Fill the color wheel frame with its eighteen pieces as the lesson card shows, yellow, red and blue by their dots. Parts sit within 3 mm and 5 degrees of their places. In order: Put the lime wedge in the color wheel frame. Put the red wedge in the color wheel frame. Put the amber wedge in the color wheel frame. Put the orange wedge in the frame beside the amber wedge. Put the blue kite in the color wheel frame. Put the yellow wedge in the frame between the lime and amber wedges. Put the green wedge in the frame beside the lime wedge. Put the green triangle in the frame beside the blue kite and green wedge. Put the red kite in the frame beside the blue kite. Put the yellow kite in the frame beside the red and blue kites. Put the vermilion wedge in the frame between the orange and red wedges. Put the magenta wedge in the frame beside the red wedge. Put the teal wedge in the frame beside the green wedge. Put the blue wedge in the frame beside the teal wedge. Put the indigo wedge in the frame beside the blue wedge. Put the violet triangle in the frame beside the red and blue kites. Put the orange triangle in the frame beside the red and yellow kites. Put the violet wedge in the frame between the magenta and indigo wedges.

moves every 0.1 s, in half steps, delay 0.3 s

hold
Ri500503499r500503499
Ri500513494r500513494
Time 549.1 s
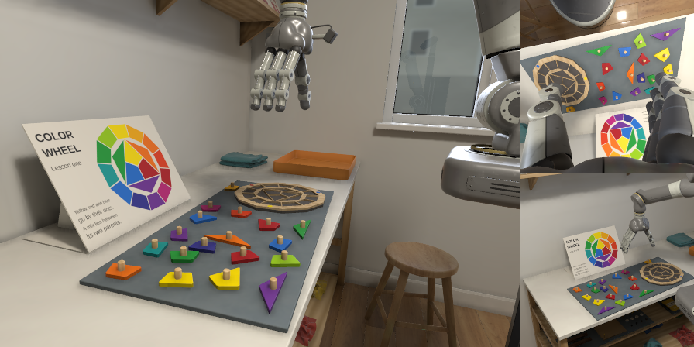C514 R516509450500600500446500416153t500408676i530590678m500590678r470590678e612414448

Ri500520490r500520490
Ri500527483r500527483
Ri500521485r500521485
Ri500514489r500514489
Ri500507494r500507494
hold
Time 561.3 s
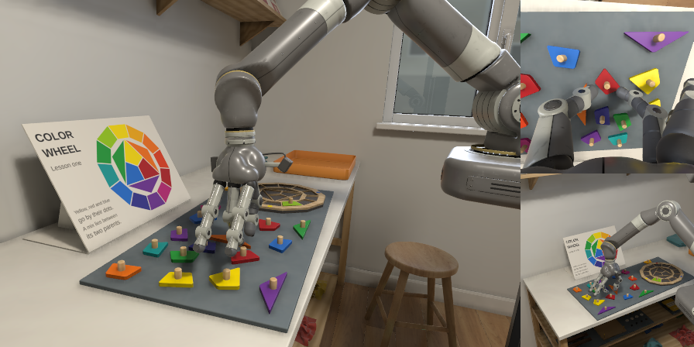C514 R494574412507600493465496407032t500472676i530624657m500527679r470624657e564446445

hold
R500508500t500505500m500494500
R500518500
R500524500t500505500m500494500
R500522500t500505500m500494499
R499514502t500505500m500494499
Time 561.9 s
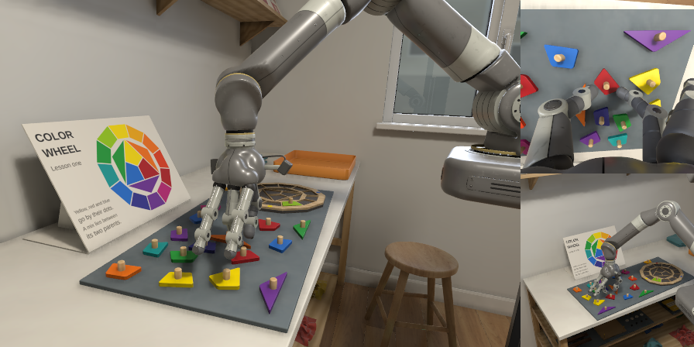C514 R494575412507600493465496407030t500472676i530624657m500526679r470624657e563447445

R499508502t500505500m500494500
R500504500t500505500m500495500
Rt500505500m500495500
Rt500501500m500498499
Rt500503498i500496503m500494497r500496503
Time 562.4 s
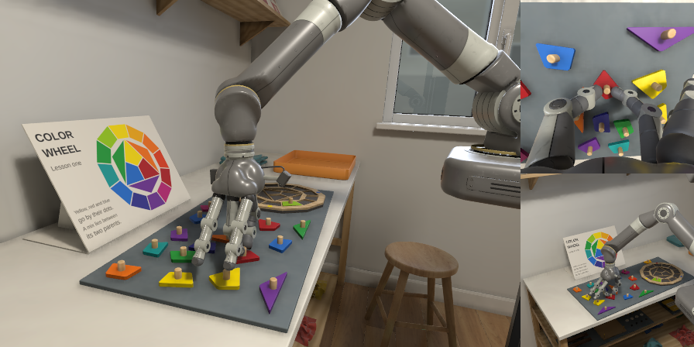C514 R494580412507600493465496407013t500480676i530624657m500516678r470624657e561449445

Ri500493506r500493506
Rt500505498i500492506m500493497r500492506
R502496501i500492506m500494498r500492506
R500484500i500492506r500492506
R499470502500502500500t500504499i500492505r500492505
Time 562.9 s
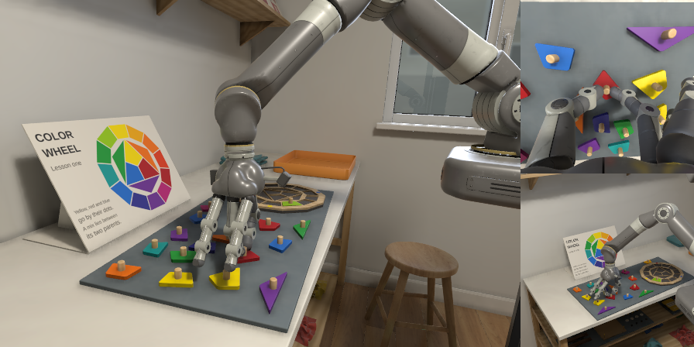C514 R494580412507600493465496407009t500482676i530621660m500514678r470621660e561449445

R500456515500508500500i500492505r500492505
R502450531500518500500
R505464559500536500500
R506482583500552500500
R506494605498562499500
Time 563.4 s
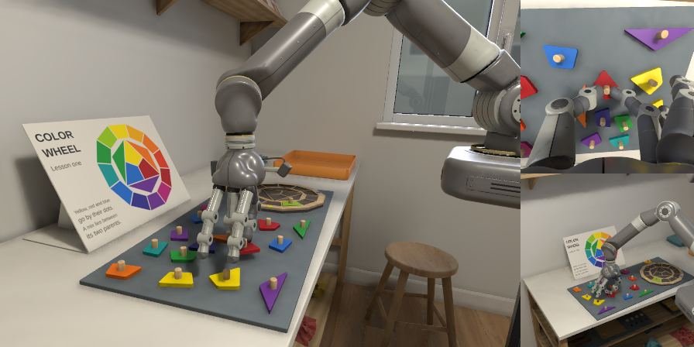C514 R494574413506600493462496408009t500482676i530608669m500514678r470608669e564446446

R507498616498570499500
R509500621501574498500
R509500621501574498500
R507498621500572500500
R507500621500572500500
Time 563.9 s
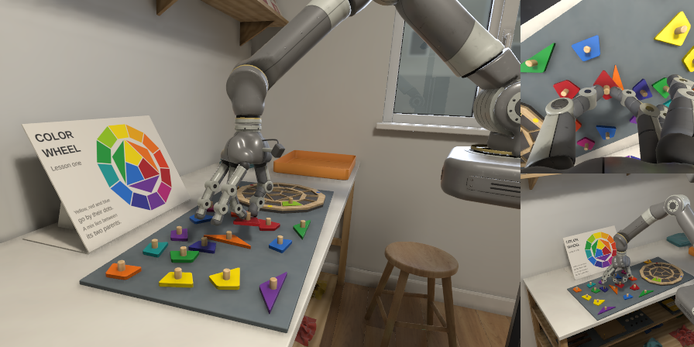C514 R495569437502600490421495438009t500482676i530606670m500514678r470606670e571439454

R508500619502572501500
R508500619502572501500
R510500619500574500500
R507500621500574500500
R507500621502572501500
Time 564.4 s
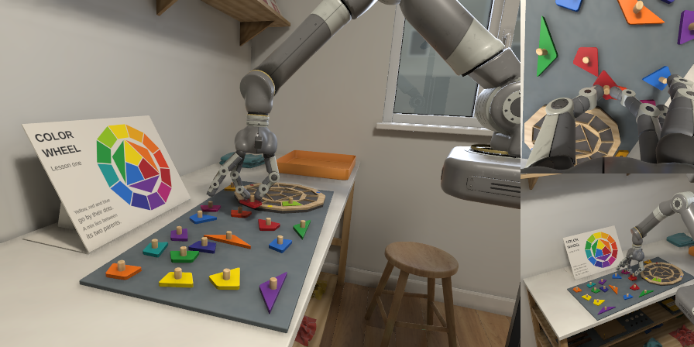C514 R497569471495600491400496506009t500482676i530606670m500514678r470606670e575437462

R509500617502572501500
R508498619502574501500
R508500619500572500500
R506500613500570500500
R507502607502566501500
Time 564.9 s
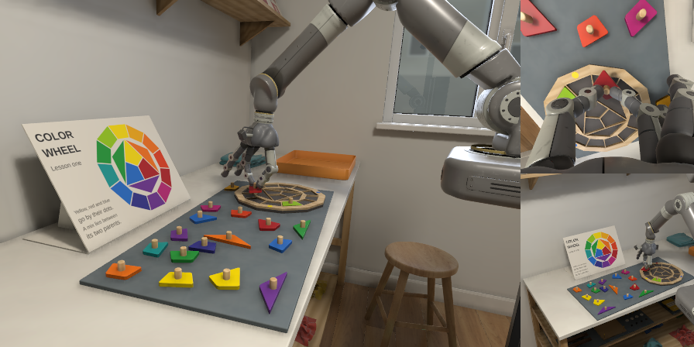C514 R499569505491600497429496570009t500482676i530606670m500514678r470606670e574440469

R504504587502554501500
R504510562502538501500
R502520536502522501500
R501526513502508501500
R501524503
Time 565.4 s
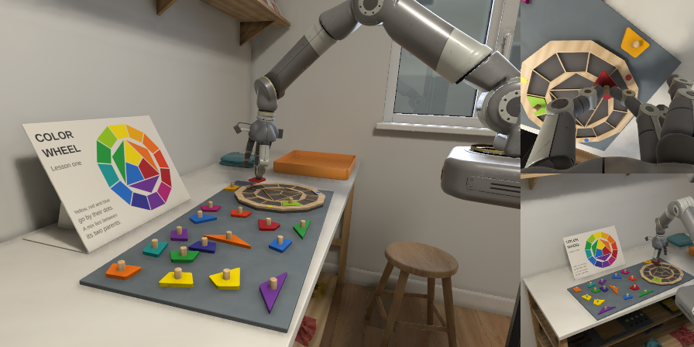C514 R501569535491600502486497599009t500482676i530606670m500514678r470606670e569449476

R500516500502500501500
R500510500
hold
hold
hold
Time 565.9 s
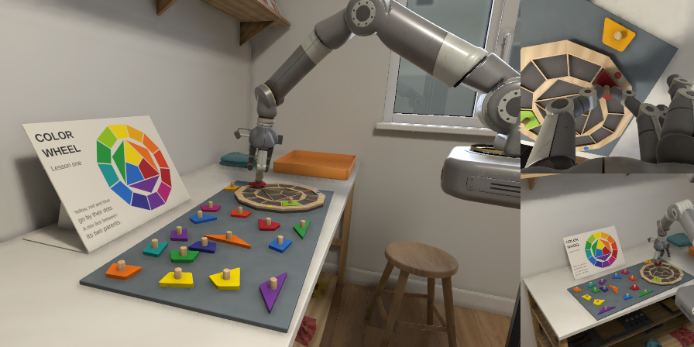C514 R501575540491600504496496600009t500482676i530606670m500514678r470606670e567454478

R501500498
R501500498500502500500
R501502498
R501504498
R500506500
R500506500
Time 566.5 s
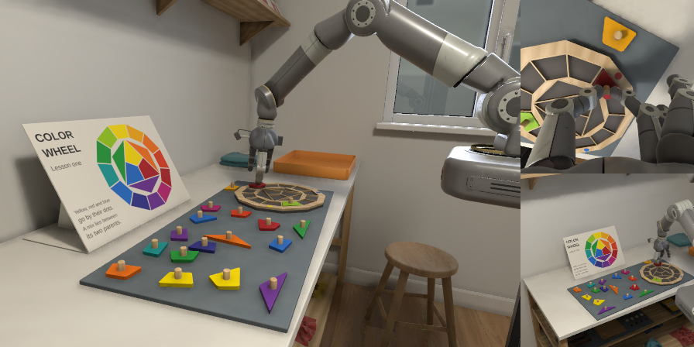C514 R501576540491600504497495600009t500482676i530606670m500514678r470606670e567454478

R500508500
R500508500
R500504500
hold
hold
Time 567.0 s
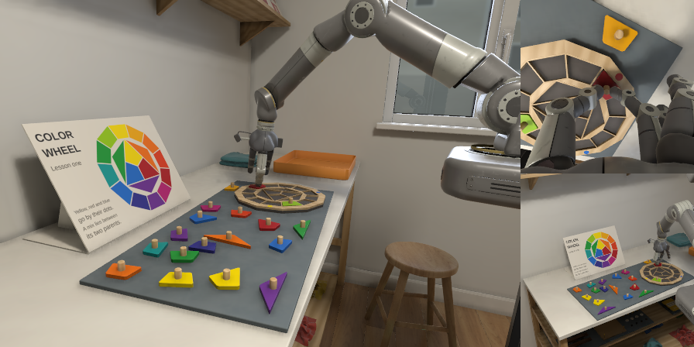C514 R501578539491600504497495600009t500482676i530606670m500514678r470606670e566455478

Rt500502499m500497499
R500498500t500501500m500499500
R500496500t500498500m500502500
R500492500t500497500m500503500
R500478500t500496500m500504500
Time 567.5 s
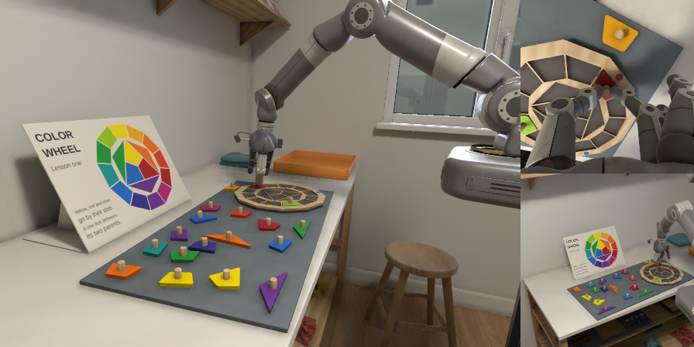C514 R501578539491600504497495600009t500482676i530606670m500514678r470606670e566455479

R498464499t500492500i500505497m500508500r500505497
R486462503t500492500i500512492m500509500r500512492
R465470505i500513491r500513491
R437486510500498500500i500512491m500504500r500512491
R416502514500496500500i500508494r500508494
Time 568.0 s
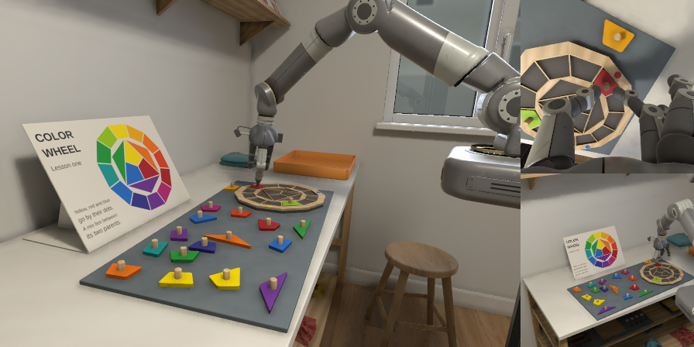C514 R501572539491599504497495600022t500476676i530608669m500521678r470608669e567452478

R417516512i500505496r500505496
R433524510500498500500i500502498r500502498
R461522505
R483518504i500502498r500502498
R495508502i500505496r500505496
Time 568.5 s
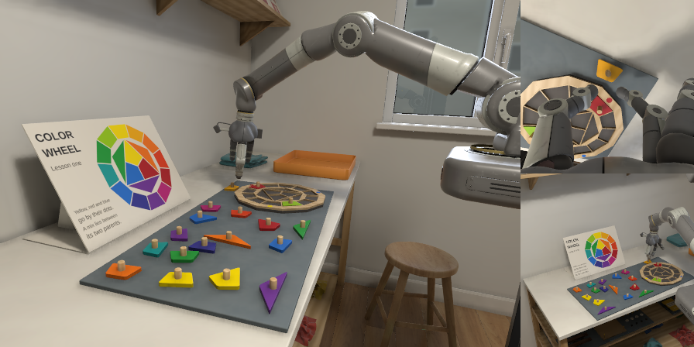C514 R482571542492600504495496600032t500472676i530624658m500526678r470624658e560466480

hold
Ri500502498r500502498
hold
R500502500t500504500m500495500
R500510500t500505500
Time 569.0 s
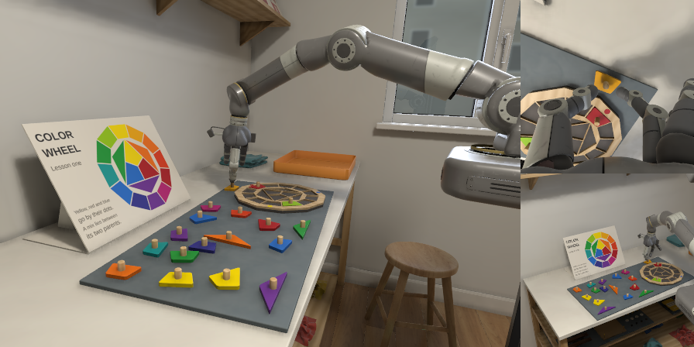C514 R478575543491600504495496600032t500471676i530625657m500526678r470625657e558474482

R500518500t500505500m500495500
R500522500t500505500m500495500
R500520500t500505500m500495500
R501516498t500505500m500495500
R500510500t500505500m500494500
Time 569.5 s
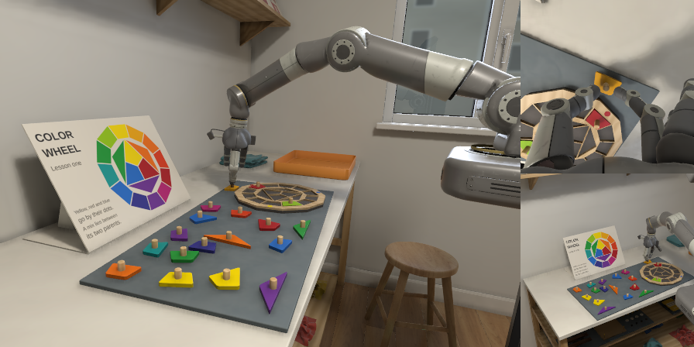C514 R478577543491600504495495600022t500476676i530625657m500521678r470625657e557475482

Rt500505500m500495500
Rt500502500m500494500
Rt500502499i500499501m500496498r500499501
Rt500504498i500494505m500494497r500494505
Ri500493506r500493506
Rt500505498i500492506m500493497r500492506
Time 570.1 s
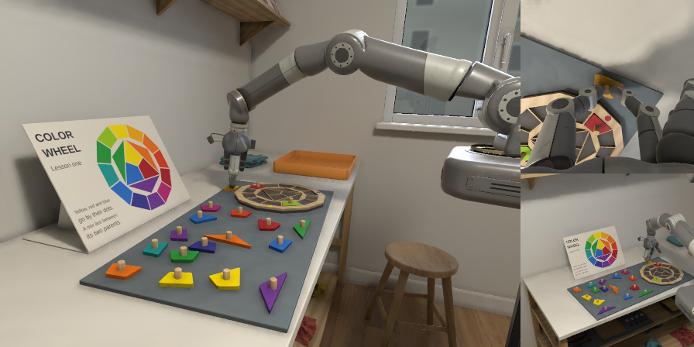C514 R478580543491600504495495600010t500482676i530625657m500515679r470625657e557476483

R500498500i500492506r500492506
R500484500i500492506r500492506
R501468498500498500500i500492505m500493498r500492505
R507456488500490500500
R515452474500480500500i500496502r500496503
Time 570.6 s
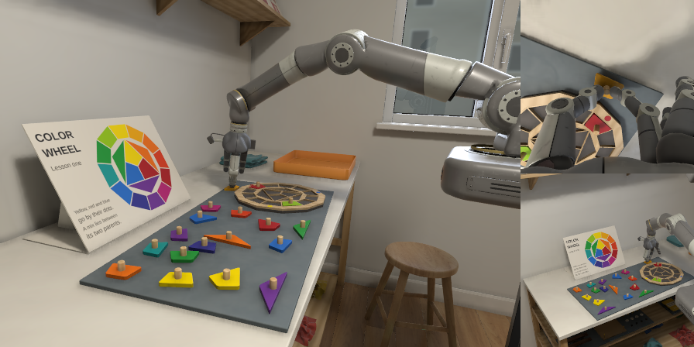C514 R478580543491600504495496600009t500482676i530615664m500514678r470615664e557476483

R527462451500462500500
R541480430500444500500i500498501r500498501
R550494413499430497500t500505499r500499500
R554498403499422497500
R555500402498422499500r500499500
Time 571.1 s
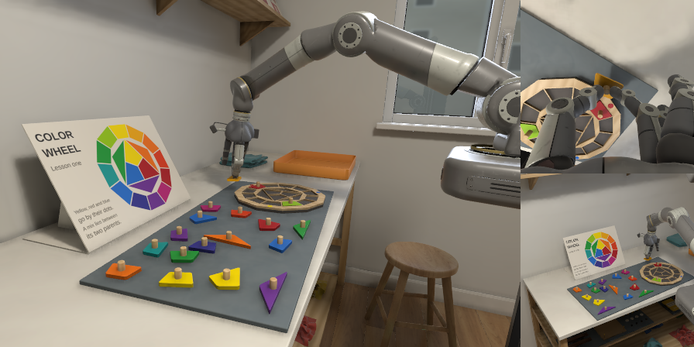C514 R482570537490599503478495597009t500482676i530607670m500514678r470608670e561463479

R553500405498426499500
R542504422499440497500
R530510445499456497500
R517520470499474497500
R507526488
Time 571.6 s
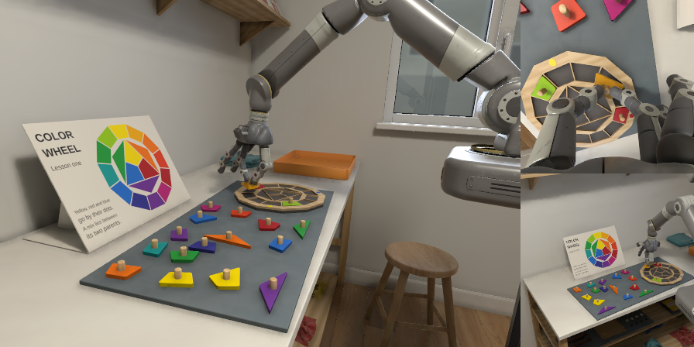C514 R496569511490599496419494558009t500482676i530605670m500514679r470605671e573443473

R501524494498498499500
R501518498
R501510503
hold
hold
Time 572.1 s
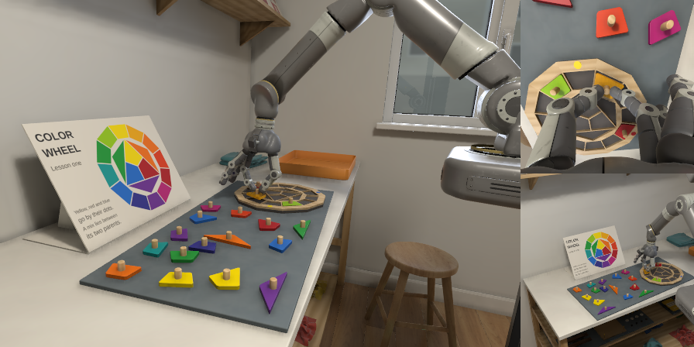C514 R501574502493600494408496539009t500483676i530605670m500514679r470605671e574442473

hold
R500500500
R500502500
R500506500
R500508500
R500510500
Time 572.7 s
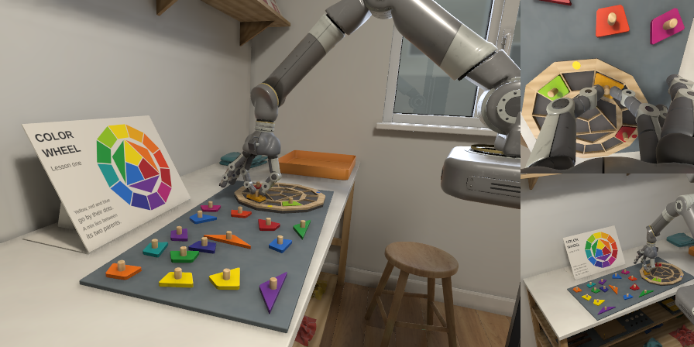C514 R501576502493600494408496539009t500483676i530605670m500514679r470605671e574443474

R500510500
hold
hold
hold
Rt500503499m500494498
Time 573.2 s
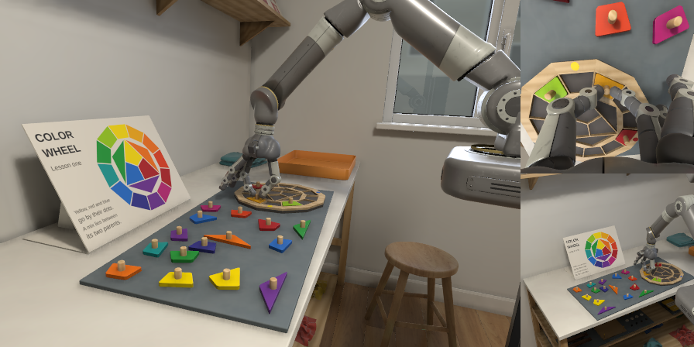C514 R501578502493600494408496539009t500483676i530605670m500514679r470605671e573444474

R500498500t500501499m500498499
R500496500t500499500m500501500
R500494500t500498500m500502500
R500478500t500497500m500503500
R499462497t500495500m500504500
R493460486t500490500i500509494m500511500r500510494
R485470470t500492500i500512492r500513492
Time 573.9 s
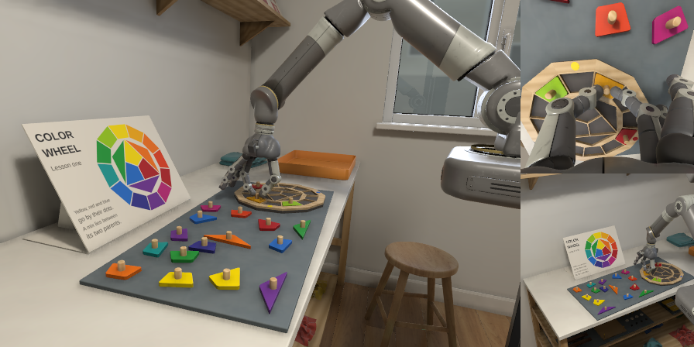C514 R501577502493600494408496539012t500481676i530605670m500516679r470605671e573444474

R467484445497504501500i500512492m500506499r500513491
R454496420495508502500i500509493r500510492
R445502400496508500500i500508494r500507494
R438500391496508500500r500505496
R435498388497508503500
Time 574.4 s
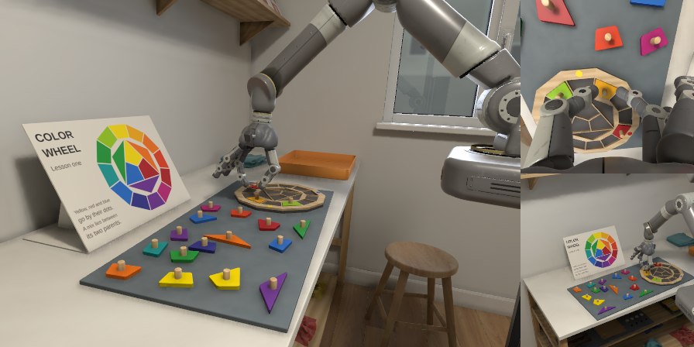C514 R497569495492599493408495540031t500472676i530616664m500526679r470616664e575440469

R437500388496508505500i500501499
R437500388494508504500
R437500388494508504500
R437500388496508505500
R437500388496508505500
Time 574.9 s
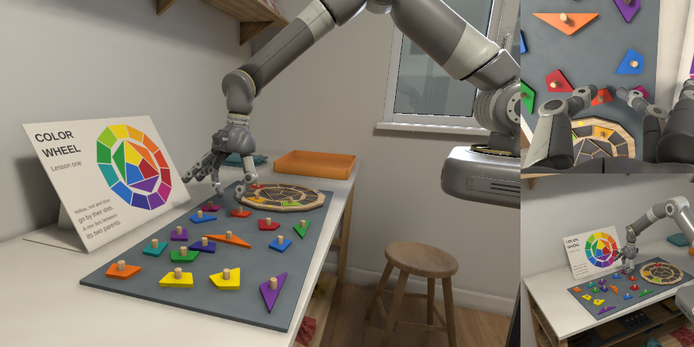C514 R480569465490599490412496548032t500471676i530624657m500526678r470624657e566444456

R435500388494508504500
R437500388494508504500
R437500388496508505500
R437500388496508505500
R438502391496508505500
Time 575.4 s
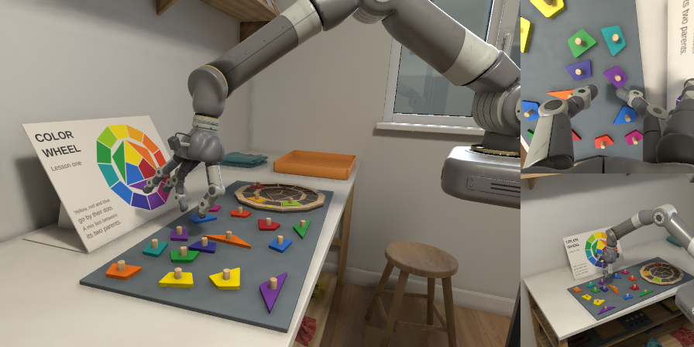C514 R462569433486598486416496555032t500471676i530625657m500526678r470624657e558454442

R441506399496508505500
R453514417496506505500
R467522440498504506500
R480522470498502504500
R489518489
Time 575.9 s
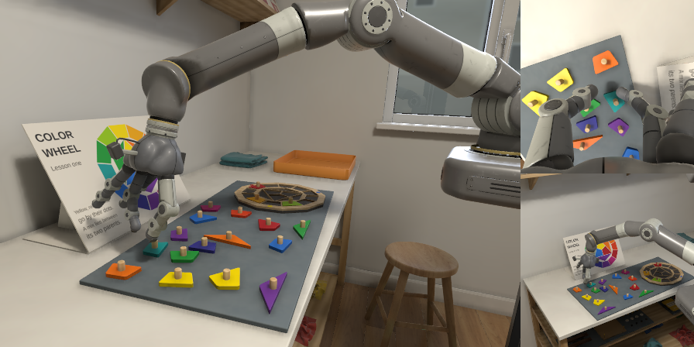C514 R444570403483597484421496562032t500471676i530625657m500526678r470624657e549472427

hold
R500502500
hold
hold
R499510502t500505499m500496500
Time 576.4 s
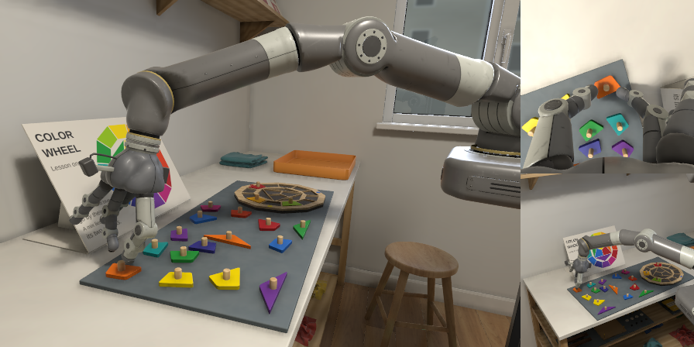C514 R439575394481597483422496563032t500471676i530625657m500526678r470624657e547483422

R498520504t500506499
R499524502t500506500m500496500
R499520502t500505500m500496500
R500514500t500505500m500496500
R500508500t500505500m500496500
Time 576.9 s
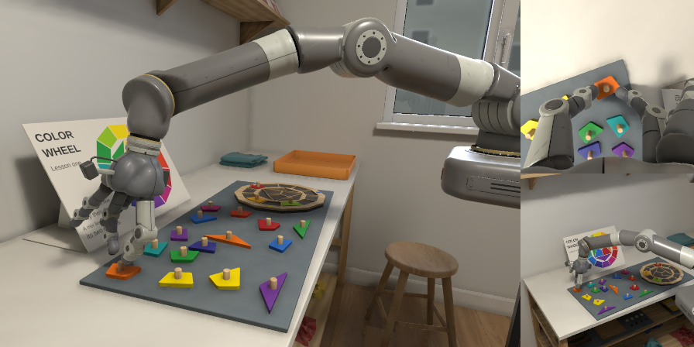C514 R439577394481597483422496563027t500474676i530625657m500524678r470624657e546484422

Rt500505500m500495500
Rt500505500m500496500
Rt500505500m500495500
Rt500501500m500499500
Rt500502499i500498502m500495498r500498502
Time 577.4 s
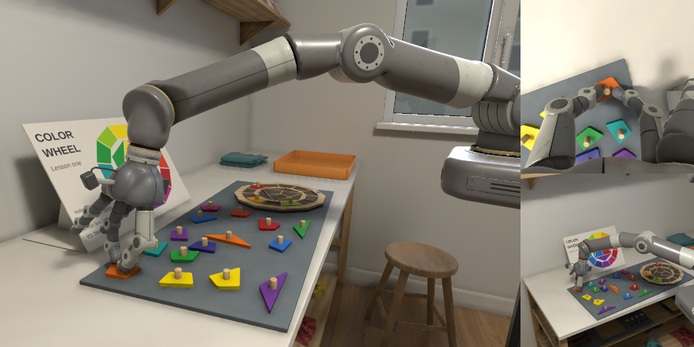C514 R439580394481597483422496563014t500481676i530625657m500518678r470624657e546485422

Rt500503498i500493506m500494497r500493506
R500498500t500505498i500493506m500493497r500493506
R500486500i500492506m500494498r500493506
R501470503i500492506r500493505
R507454514500494500500i500492506r500495503
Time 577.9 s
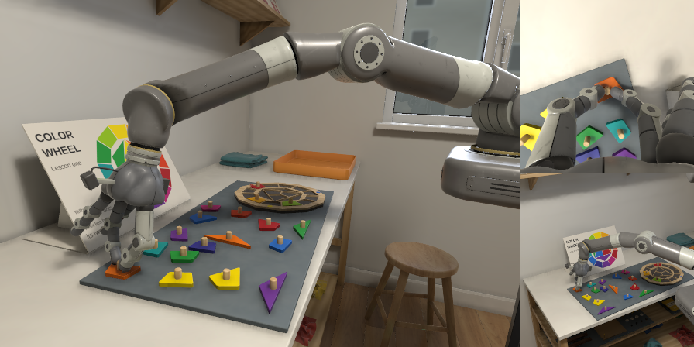C514 R439580394481597483422496563009t500483676i530621660m500515678r470620661e546485422

R513450531500486500500i500492505
R524464556500474500500i500495503r500495503
R536482578500462500500i500497502r500493504
R545492599499454497500i500498501
R548498612499448497500
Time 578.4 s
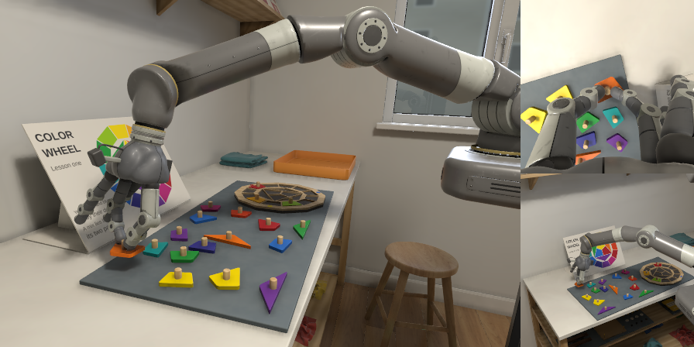C514 R441570399481596481418495557009t500484676i530609669m500516678r470612667e547478425

R551500615498444499500
R551500615501444498500
R551500615501446498500
R551502615499446497500
R551500615499444497500
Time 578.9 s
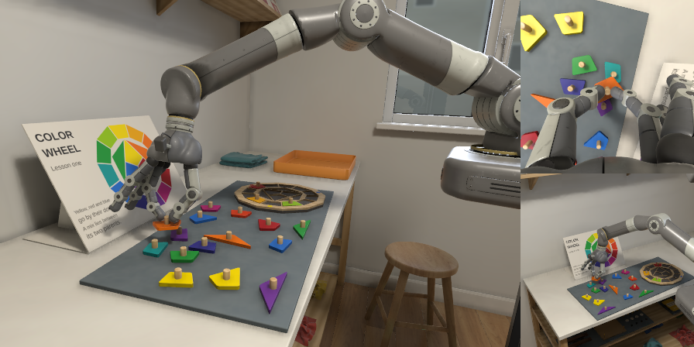C514 R454569427492596475401495512009t500484676i530606671m500516678r470606670e551466445

R550500613501444498500
R550502613501446498500
R549502614501446498500
R551502615502446496500
R552500613502446496500
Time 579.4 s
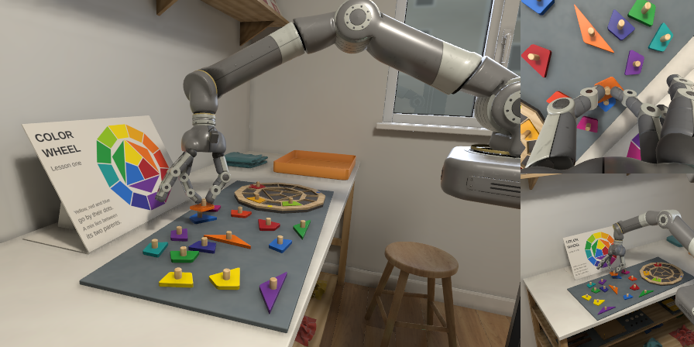C514 R468569459505597474409494460009t500484676i530606671m500516678r470605670e555464464

R550500613501444498500
R550500613501444498500
R552502609501448498500
R548504603501452498500
R538506584501460498500
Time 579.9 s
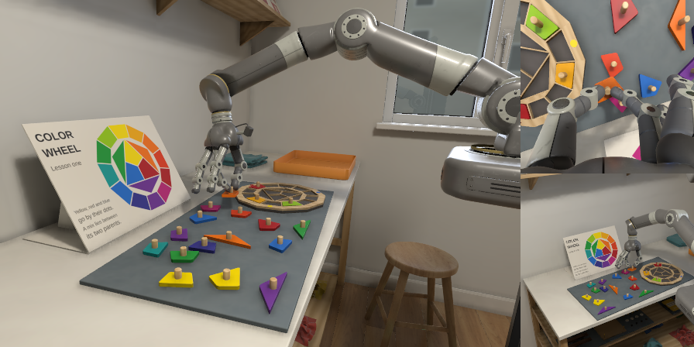C514 R482569491518597481442495419009t500484676i530606671m500516678r470605670e559467478

R527510559503470499500
R515520532503484499500
R505526513503494499500
R502526505
R502518501
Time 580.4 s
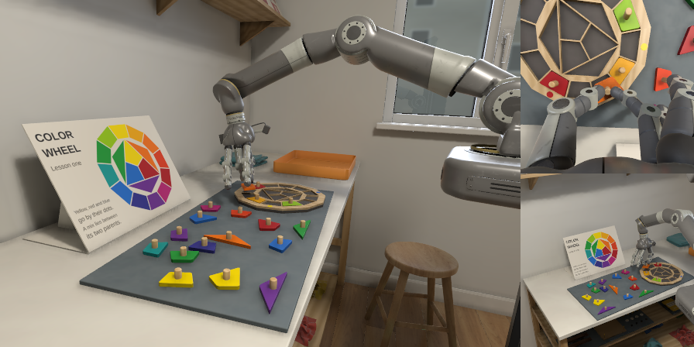C514 R493571513524597489476495403009t500484676i530606671m500516678r470605670e563469487

R500508500500500500500
R498502499
hold
hold
R500500500
